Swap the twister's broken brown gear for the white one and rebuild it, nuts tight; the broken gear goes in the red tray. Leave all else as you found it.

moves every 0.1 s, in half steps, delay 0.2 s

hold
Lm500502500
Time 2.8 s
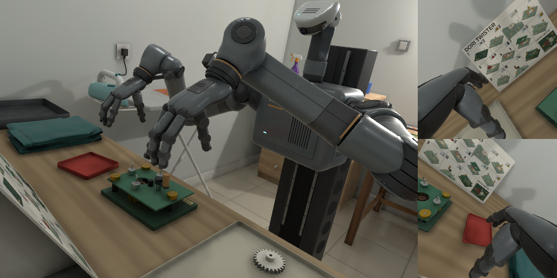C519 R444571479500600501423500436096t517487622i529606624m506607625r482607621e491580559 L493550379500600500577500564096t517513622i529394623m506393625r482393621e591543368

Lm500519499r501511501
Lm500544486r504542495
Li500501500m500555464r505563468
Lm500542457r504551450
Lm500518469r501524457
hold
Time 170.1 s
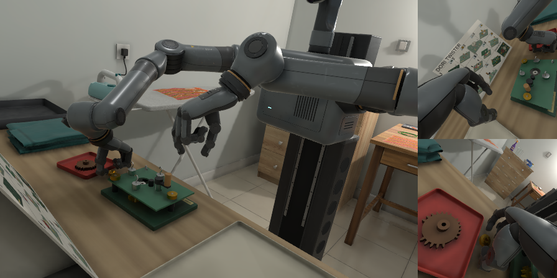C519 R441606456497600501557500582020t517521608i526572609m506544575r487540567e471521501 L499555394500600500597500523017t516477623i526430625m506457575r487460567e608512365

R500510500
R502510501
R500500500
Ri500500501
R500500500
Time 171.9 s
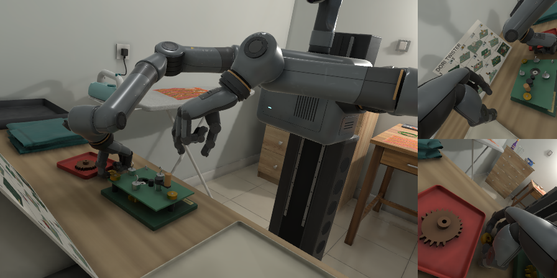C519 R442608456497600501557501582011t517526608i525564609m506544575r487540567e471522501 L499555394500600500597500523017t516477623i526430625m506457575r487460567e608512365

Rt501503499i500496499m500500497r500500497
Rm500500497r500500497
R500502500i500496499m500500497r500500497
Rm500500497r500500497
Rm500500497r500500497
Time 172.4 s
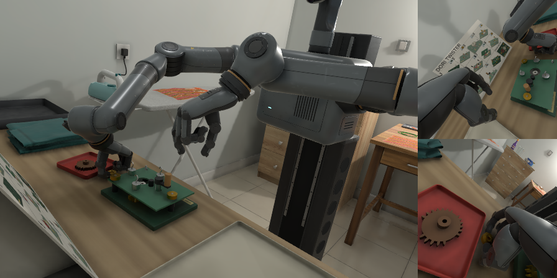C519 R442608456497600501557501582010t517527607i525563608m506544571r487540563e471522501 L499555394500600500597500523017t516477623i526430625m506457575r487460567e608512365

hold
Rt500502499m500500497r500501499
hold
hold
Rr500501499
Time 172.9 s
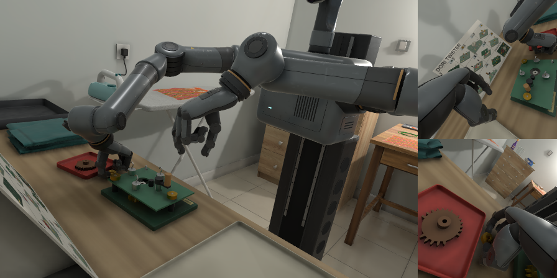C519 R442608456497600501557501582009t518528607i525563608m506544567r487540559e471522501 L499555394500600500597500523017t516477623i526430625m506457575r487460567e608512365

hold
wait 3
R500498500
R500494500
R500488500
R500482500
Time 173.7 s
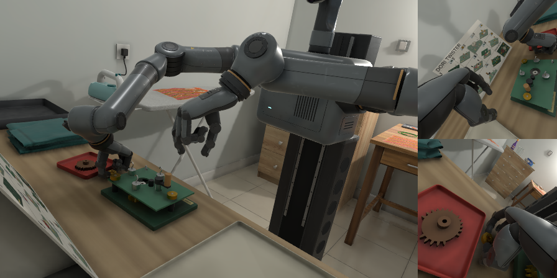C519 R442608456497600501557501582009t517528607i525564609m506544565r487542558e471522501 L499555394500600500597500523017t516477623i526430625m506457575r487460567e608512365

R500480500
R500482500
R500482500
R502484501
R502490501
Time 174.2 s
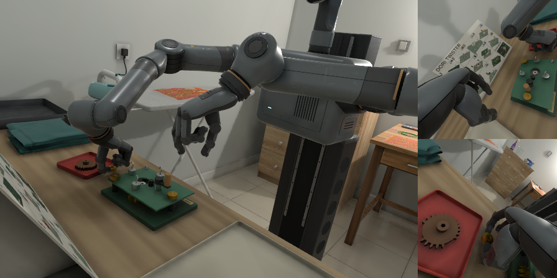C519 R441603456497600501557501582009t517528607i525564609m506544565r487542558e471520503 L499555394500600500597500523017t516477623i526430625m506457575r487460567e608512365

R499496502
hold
hold
R504498502498508495500
R504496505497514489500
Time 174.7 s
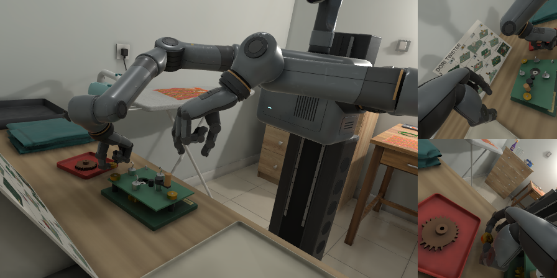C519 R441601456497600501557501582009t517528607i525564609m506544565r487542558e470519503 L499555394500600500597500523017t516477623i526430625m506457575r487460567e608512365

R503496506495518488500
R505498507493518487500
R505496507491520486500
R507496508491522486500
R507496508490522485500
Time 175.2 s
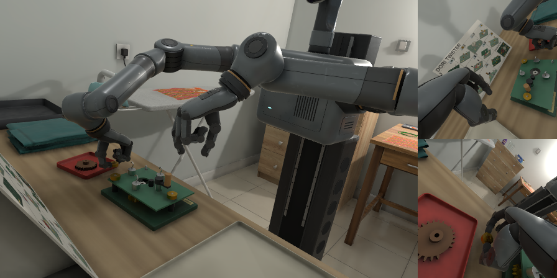C519 R443601457505600497567499574009t517528607i525564609m506544565r487542558e470520505 L499555394500600500597500523017t516477623i526430625m506457575r487460567e608512365

R507498508490522485500e497498523
R506498510487524486500e496498529
R506498510487524486500e496500537
R508498511486524488500e496498537
R509496509484526487500
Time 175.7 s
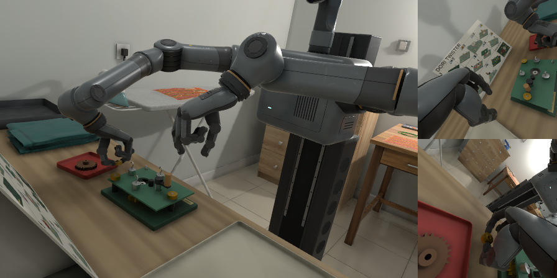C519 R445600459517597483583495556009t517528607i525564609m506544565r487542558e469521514 L499555394500600500597500523017t516477623i526430625m506457575r487460567e608512365

R508498511484528487500
R508500511483526489500
R508500511481526490500
R510498512480528491500e507512567
R510498512480528491500e512518572
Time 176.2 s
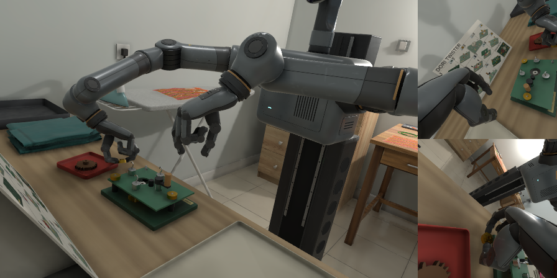C519 R447600461521592466593493537009t517528607i525564609m506544565r487542558e468521524 L499555394500600500597500523017t516477623i526430625m506457575r487460567e608512365

R509500514480528491500e515516569
R508500511479530493500e517514566
R508500511478530495500e523516569
R510500512477528497500e527518569
R510502512477528497500e528514562
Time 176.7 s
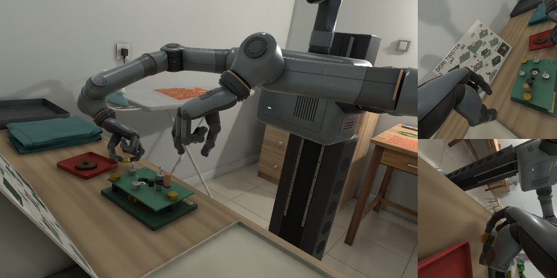C519 R449599463514581444599491512009t517528607i525564609m506544565r487542558e471524542 L499555394500600500597500523017t516477623i526430625m506457575r487460567e608512365

R510502512478530499500e531508562
R509502509478530502500e531500557
R509502509478528502500e530500550
R509502509478528502500t501501500i500495498e530500545
R508502511478528504500e531498544
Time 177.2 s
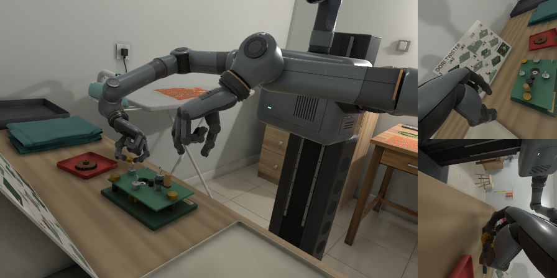C519 R451599466496568426598490486009t517528607i525564609m506544565r487542558e479527560 L499555394500600500597500523017t516477623i526430625m506457575r487460567e608512365

R508502511479528505500e534504543
R510504507481526506500e537516542
R510504507482526509500e545534544
R507504508482526509500e549538544
R507504508482526509500e550544538
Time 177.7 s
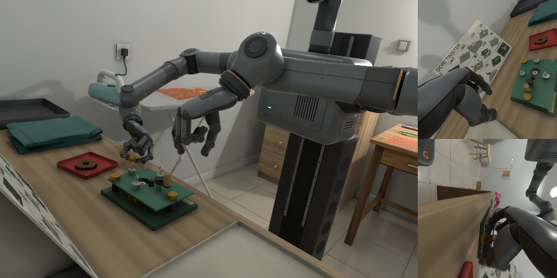C519 R452599468473551419592489462010t517527608i525563609m506544565r487542558e488528572 L499555394500600500597500523017t516477623i526430625m506457575r487460567e608512365

R504504505484526509500e554548535
R502504501485524510500e559560529
R500504500487524511500e563568522
R502504501487522511500e564566516
R502502501487522511500e563562509
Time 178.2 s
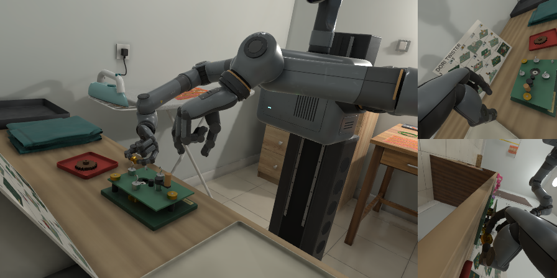C519 R453600469449535421581490443010t517527608i525563609m506544565r487542558e503541582 L499555394500600500597500523017t516477623i526430625m506457575r487460567e608512365

R503502499490520510500e564562502
R503504499490520510500
R501504498491518509500e556550493
R501502498496510507500
hold
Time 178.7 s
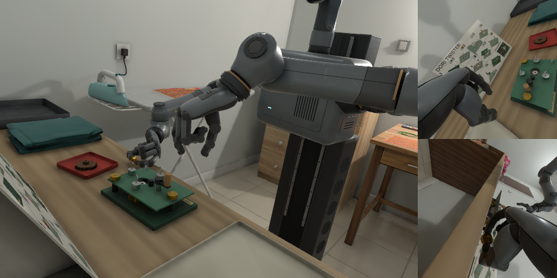C519 R452600470431521431569491428010t517527608i525563609m506544565r487542558e520558584 L499555394500600500597500523017t516477623i526430625m506457575r487460567e608512365

hold
R500500500
hold
R500500500
R500504500e510512494
R500508500e515518492
R500508500e513516493
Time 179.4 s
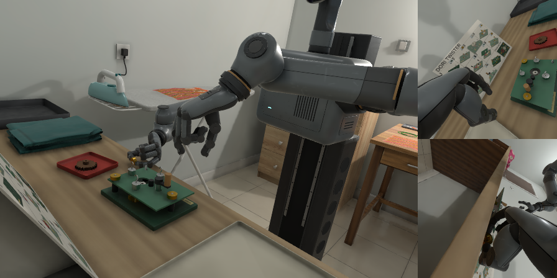C519 R452601470427518434566492425010t517527608i525563609m506544565r487542558e524562583 L499555394500600500597500523017t516477623i526430625m506457575r487460567e608512365

R500508500e510514494
R500508500e510514494
R500510500e511514492
R500510500e511514492
R500508500e511512492
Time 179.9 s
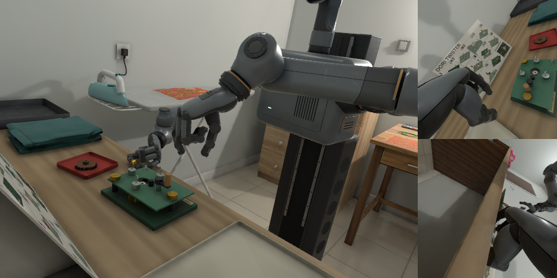C519 R452603470427518433566491426010t517527608i525563609m506544565r487542558e528566581 L499555394500600500597500523017t516477623i526430625m506457575r487460567e608512365

R500498500e499498502
hold
hold
hold
hold
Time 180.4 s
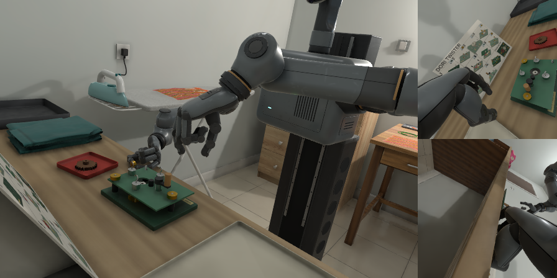C519 R452604470427518434566492425010t517527608i525563608m506544565r487542558e529568580 L499555394500600500597500523017t516477623i526430625m506457575r487460567e608512365

hold
Ri500497499
Rt500501500i500499500
Rt500499500i500501500
hold
Rt500498500i500502500
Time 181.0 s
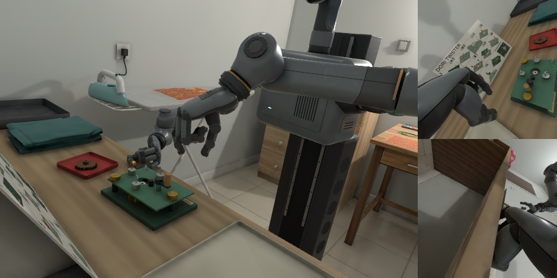C519 R452604470427518434566491425010t517527608i525563609m506544565r487542558e529568580 L499555394500600500597500523017t516477623i526430625m506457575r487460567e608512365

Rt500497500i500502500
Rt500494500i500506500m500500501r500500501
Rt500496500i500506500m500499505r500499504
Rm500500506r500499505
Rm500500506r500499506
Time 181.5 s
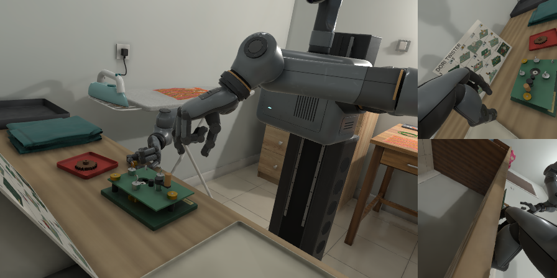C519 R452604470427518434566491425016t517523608i526567609m506544565r487542558e529568580 L499555394500600500597500523017t516477623i526430625m506457575r487460567e608512365

Rm500500505r500499505
hold
Rm500500502
hold
hold
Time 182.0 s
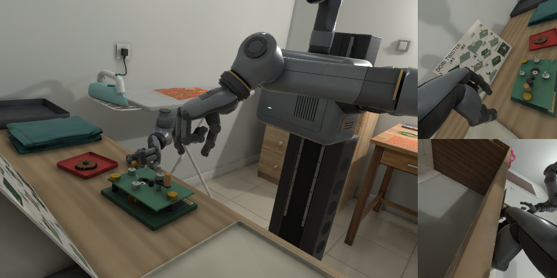C519 R452604470427518434566491425020t517521608i526571609m506543574r487540566e529568580 L499555394500600500597500523017t516477623i526430625m506457575r487460567e608512365

R502494501
R502486501498500499500e509504500
R500478500e512504499
R500474500e503496504
R498468499506498492500e481474515
R498468499514492482500e458452523
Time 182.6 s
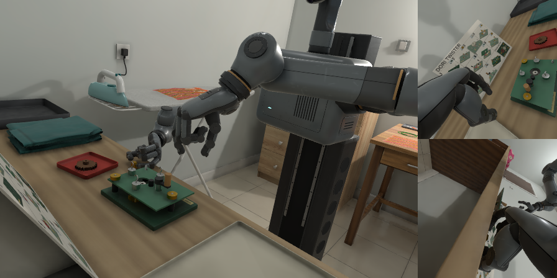C519 R452600470427517433566491426020t517521608i526571609m506544575r487540566e530567581 L499555394500600500597500523017t516477623i526430625m506457575r487460567e608512365

R500476500518490478500e443436522
R498488499521490477500e437432516
R499494497521490477500e435432507
R499496497522488475500
R498496499524488476500
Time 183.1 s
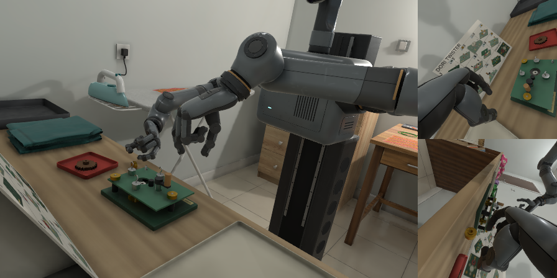C519 R452595470437539433570490429020t517521608i526571609m506544575r487540566e518555585 L499555394500600500597500523017t516477623i526430625m506457575r487460567e608512365

R498496499524488476500e441436487
R498496499527488476500
R499496497528488477500
R499496497530490477500
R498496499529490479500
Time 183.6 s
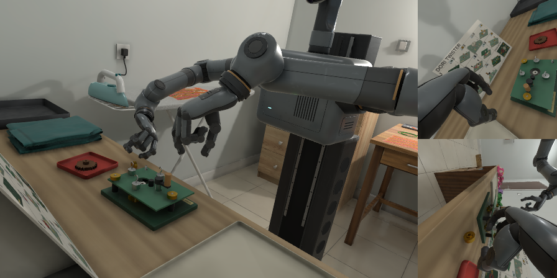C519 R453595469457567440575489435020t517521608i526571609m506544575r487540566e502537582 L499555394500600500597500523017t516477623i526430625m506457575r487460567e608512365

R498494499529488479500
R498494499531488480500
R499496497530490482500
R500496496529490484500
R499496497531490485500
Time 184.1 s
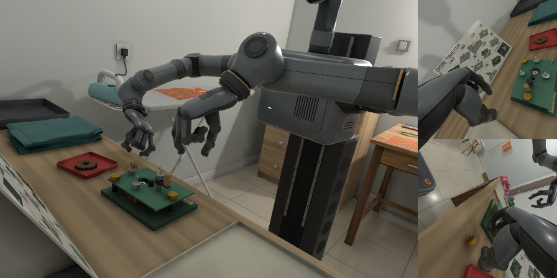C519 R453594470478588459579492440020t517521608i526571609m506544575r487540566e490531573 L499555394500600499597500523017t516477623i526430625m506457575r487460567e608512365

R499496497531490485500
R499496497530490486500
R499496497529490488500
R499496497528492490500
R499496497525492491500
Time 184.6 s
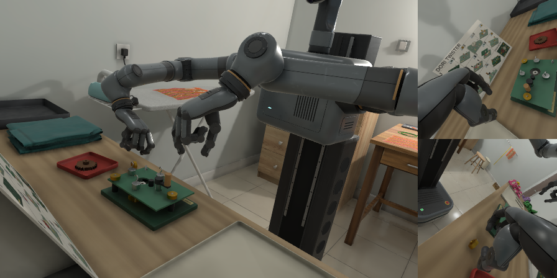C519 R453594470494599485584497446020t517521608i526571609m506544575r487540566e482535561 L499555394500600499597500523017t516477623i526430625m506457575r487460567e608512365

R500498500516496495500
R500500500
hold
hold
hold
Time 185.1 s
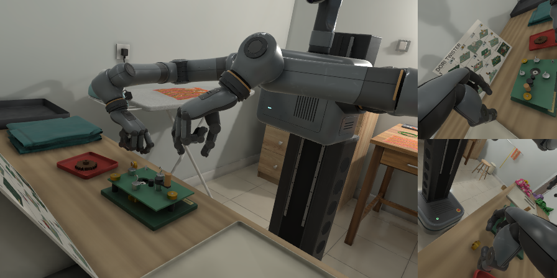C519 R453593470500600500586500449020t517521608i526571609m506544575r487540566e477537553 L499555394500600500597500523017t516477623i526430625m506457575r487460567e608512365

hold
hold
R502502501
hold
R500500500
hold
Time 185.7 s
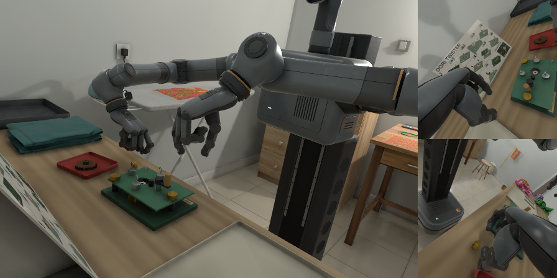C519 R453594470500600499586500449020t517521608i526571609m506544575r487540566e478537553 L499555394500600500597500523017t516477623i526430625m506457575r487460567e608512365

hold
Ri500501501
Rt500496506i501507509
Rt499485514i501519515
Rt500473514i502525513
Rt500472507i502524505
Ri501514499
hold
